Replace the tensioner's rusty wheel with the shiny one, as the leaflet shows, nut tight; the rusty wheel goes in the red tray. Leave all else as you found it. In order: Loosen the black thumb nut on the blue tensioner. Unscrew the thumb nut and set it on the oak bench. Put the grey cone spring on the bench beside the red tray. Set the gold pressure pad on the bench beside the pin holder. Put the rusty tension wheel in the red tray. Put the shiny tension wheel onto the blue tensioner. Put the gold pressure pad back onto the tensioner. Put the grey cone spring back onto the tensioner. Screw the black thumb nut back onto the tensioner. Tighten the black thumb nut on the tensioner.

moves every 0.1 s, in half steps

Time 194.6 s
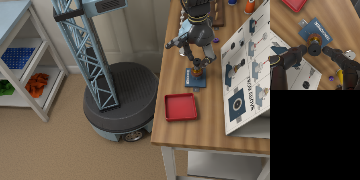C550 R533664417500600500438500579033t500470676i530625657m500527678r470625657e509521503

R500500500500494500500t500504500m500495500
R500500500500494500500t500504500m500495500
R500500500500494500500t500501500m500498499
Rt500504499i500497503m500493498r500496503
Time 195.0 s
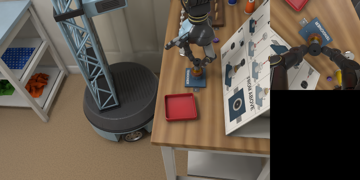C550 R533664417500600500435500576029t500472676i530625657m500524678r470625657e508521503

R500500500500496500500t500508497i500493506m500487495r500493506
R500500500500494500500t500509497i500493506m500485495r500493506
R500500500500486500500t500509497i500492506m500485495r500492506
R500498500500456500500i500492506r500492506
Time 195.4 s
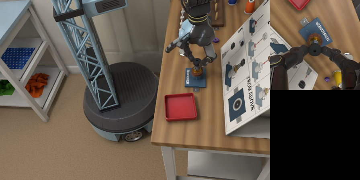C550 R533664417500600500430500571027t500473675i530616664m500523678r470616664e508521502

R500498500500420500500i500492506r500492506
R500498500500398500500i500492505r500492505
R500498500500394500500i500492505r500492505e456482467
R500498500500394500500i500492505r500492505
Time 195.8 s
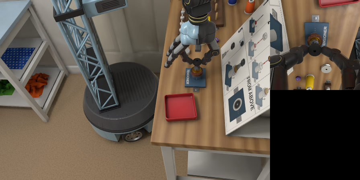C550 R533664417500600500400500509027t500473675i530606671m500523678r470606671e501518497

R500498500499394498500i500492505r500492505
R501500502499394498500r500492504
R501498502500396500500
R501498502500396500500
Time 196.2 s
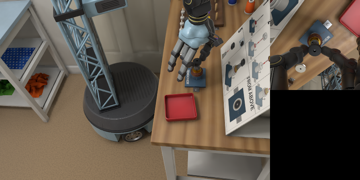C550 R533664417500600500420500440027t500474675i530600675m500523678r470597675e494515491

R501500502500394500500r500497501e459492468
R500498503500394500500
R501498502500394500500
R501500502502396499500
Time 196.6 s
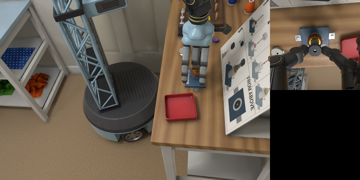C550 R533664417500600499483499402026t500474675i530599675m500523678r470595676e486514486

R500498503502396499500
R498500501500394500500
R500500503500394500500
R500500503500394500500e461500467
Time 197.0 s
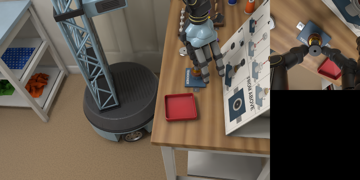C550 R533664417500600500553500415026t500474675i530599675m500524678r470595676e480513480

R500500503502396499500
R500498503500396500500
R500500503500396500500
R500500503500394500500
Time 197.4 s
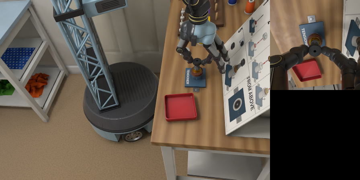C550 R533664417500600499596500474026t500474675i530599675m500523678r470595676e473514474

R498500501501394502500
R500500500501394502500
R500500503500396500500e462510466
R498500501500396500500
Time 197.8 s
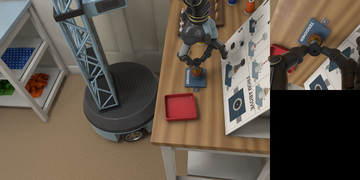C550 R533664417500600500589500546026t500473675i530599675m500523678r470595676e466515468

R498500501500394500500
R500500500500394500500
R498500501500394500500
R500500500500396500500
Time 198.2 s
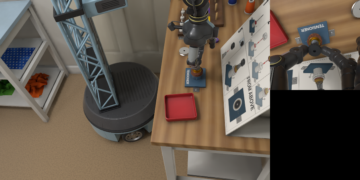C550 R533664417500600500534500594026t500473675i530599675m500523678r470595676e459518461

R500500500500396500500e460522462
R500500500500396500500
R500500500500394500500
R501500502500394500500
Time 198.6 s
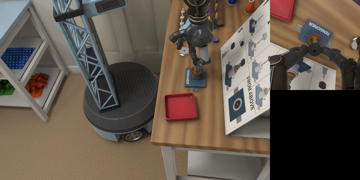C550 R533664417500600500462500592026t500473675i530599675m500523678r470595676e451522454

R500500500500396500500
R500500500500400500500e460530462
R500500500500428500500
R500500500500466500500
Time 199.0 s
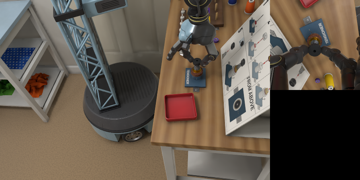C550 R533664417500600500417500555026t500473675i530599675m500523678r470595676e444527447

hold
R501500502
hold
Rt500506498m500491497
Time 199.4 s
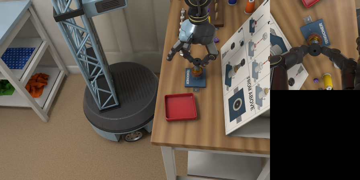C550 R533664417500600500416500555026t500473675i530599675m500523678r470595676e444528447

R501500502500502500500t500501500m500498500
R500500500500504500500t500499500m500501500
R500500500500506500500
R500500500500518500500t500499500
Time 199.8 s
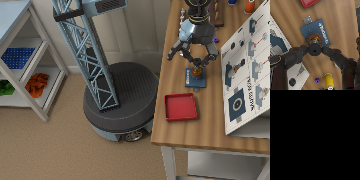C550 R533664417500600500418500558030t500472675i530599675m500525678r470595676e444527447

R501500502500552500500t500499500m500501500
R501500502500582500500t500497500m500503500
R500498500500598500500t500496500
R499498498500602500500t500498500i500503498m500503500r500504498
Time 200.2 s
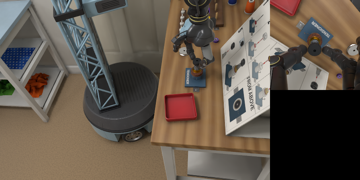C550 R534664417500600500462500592035t500469676i530599675m500527678r470595676e449523452

R500498500500604500500i500514492r500515492
R501496502500606500500i500519487r500520489e532478534
R498496501500606500500i500517488m500501500r500519488
R497496500500606500500i500510492r500515489
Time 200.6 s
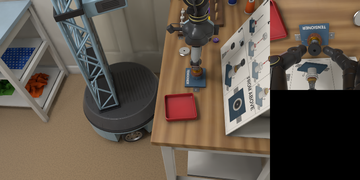C550 R533663417500600500535500594037t500469676i530616664m500529678r470616664e456519459

R500496500500606500500i500509493r500510492
R501496502500606500500
R500498500500606500500i500504496r500503497
R498498501501606502500r500502498
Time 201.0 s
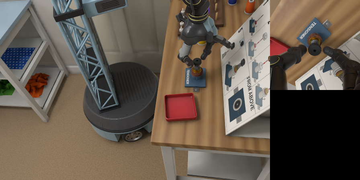C550 R533663417500600500589500545037t500469676i530621660m500529678r470623658e464515467

R500498500501606502500i500504496e533492528
R500500500500604500500
R500500500500604500500
R500498500500606500500
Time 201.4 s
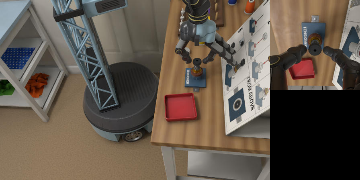C550 R533663417500600500596500472037t500469676i530621660m500529678r470624657e470514473

R500498500500606500500
R500500500500606500500
R500500503500606500500e531498525
R500500503501606502500
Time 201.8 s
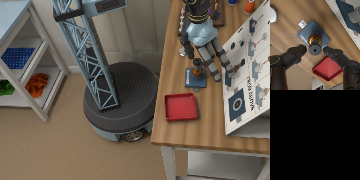C550 R533663417500600500551500414037t500469676i530621660m500529678r470624657e477513479

R498500501501606502500
R500500500500606500500
R500500500498606501500
R500500500500604500500
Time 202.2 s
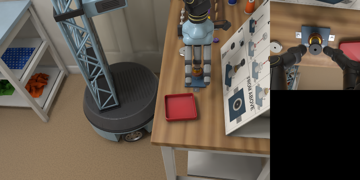C550 R533663417500600500479500402037t500469676i530621660m500529678r470624657e484513484

R500502500500604500500
R500502500500606500500e531506525
R501502502500606500500
R500502500500606500500
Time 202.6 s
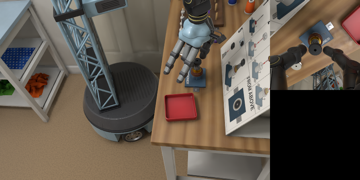C550 R533663417501600500418501442037t500469676i530621660m500529678r470624657e491514490

R500502500501606502500
R500502500501606502500
R500504500500606500500
R500502500498606501500
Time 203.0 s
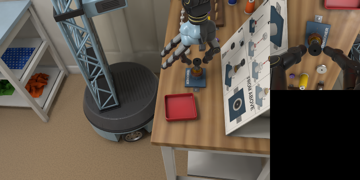C550 R533664417501600500401501514037t500469676i530621660m500529678r470624657e499517496

R500500500500606500500e536514528
R500500500500604500500
R497500500500602500500
R498500501501572502500
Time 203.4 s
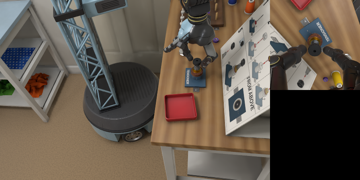C550 R533663417501600500435500576037t500469676i530621660m500529678r470624657e506520502

R501500502501532502500
hold
hold
hold
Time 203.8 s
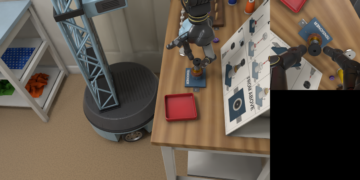C550 R533663417500600500440500580037t500469676i530621660m500529678r470624657e508521503

R500500500500498500500t500502500i500504496m500497500
R500500500500496500500t500504500m500495500
R500500500500494500500t500504500m500495500
R500500500500494500500t500504500i500504496m500495500
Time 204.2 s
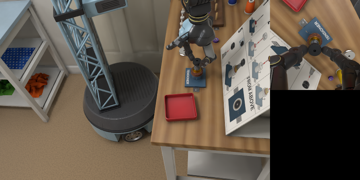C550 R533664417500600500438500578030t500472676i530620661m500525678r470624657e508521503

R500500500500494500500t500504500m500495500
R500500500500494500500t500501500m500498499
R500500500500494500500t500504499i500503498m500492497r500497503
R498500501500494500500t500507497i500499501m500487495r500493506
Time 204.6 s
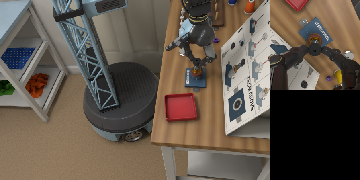C550 R533664417500600500435500576027t500473676i530621660m500524678r470623658e508521502

R498500501500494500500t500509497i500494505m500485495r500493506
R500498500500488500500t500509497i500491507r500492506
R500498500500456500500i500491507r500492506
R500498500499420498500i500494505r500492506
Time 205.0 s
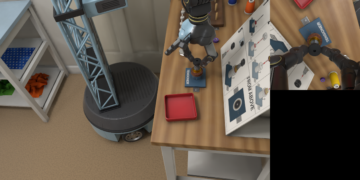C550 R533664417500600500420500561026t500473675i530612667m500523678r470613666e506520501

R500498500499398498500i500495503r500492505e458478469
R500498500500394500500r500492505
R500498500500394500500i500495503r500492505
R500498500500394500500i500494504r500492505
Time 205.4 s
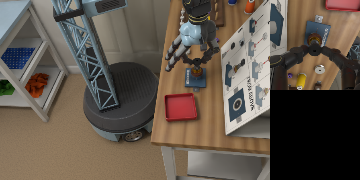C550 R533664417500600500400500491026t500473675i530606671m500523678r470604672e499516495

R501498502499394498500
R501498502499396498500e458488469
R501498502500396500500i500500499r500498501
R501500502500394500500
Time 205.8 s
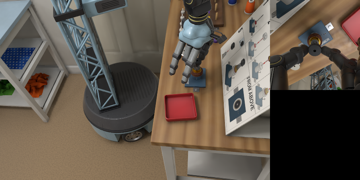C550 R533664417499600500433499426026t500474675i530602673m500523678r470599675e491514489

R501500502500394500500i500500499
R500498503502394499500i500495502m500485495r500499500
R500498500502396499500i500493503
R501498502500396500500e459498468
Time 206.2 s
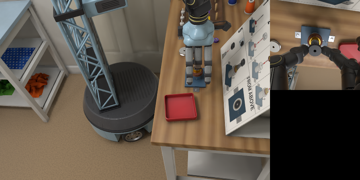C550 R533664417500600500500500400026t500474675i530597675m500523678r470598675e484513484

R500498503500394500500i500496502r500497501
R500500503500394500500
R501500502502396499500
R500500503502396499500
